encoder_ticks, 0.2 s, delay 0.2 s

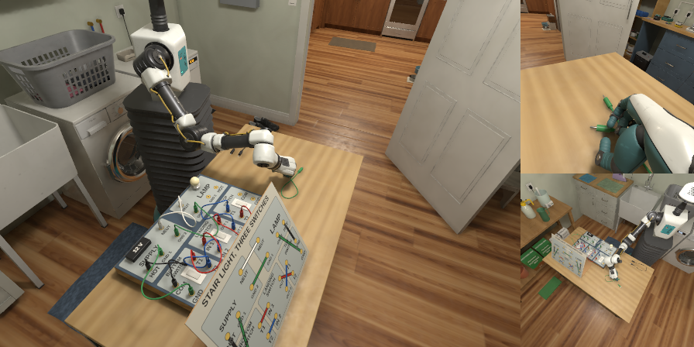R joints 39 26 70 58 -85 -15, 582 -312 33, -15 41 -90, 94 34 0, 8, tips 17 30 106, 18 62 107, 6 43 74, -10 40 66, -21 39 59. Torso joints 367. Base. Camera 619 -1214 830, -11 73 -67, 99 17 3
2495,2347,2849,2712,1084,1874,8,17,30,106,18,62,107,6,43,74,-10,40,66,-21,39,59,367,0,0,2048

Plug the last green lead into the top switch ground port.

2567,2322,2713,2707,1062,1753,9,17,30,105,18,64,107,6,43,74,-10,41,67,-22,40,60,367,0,0,2048
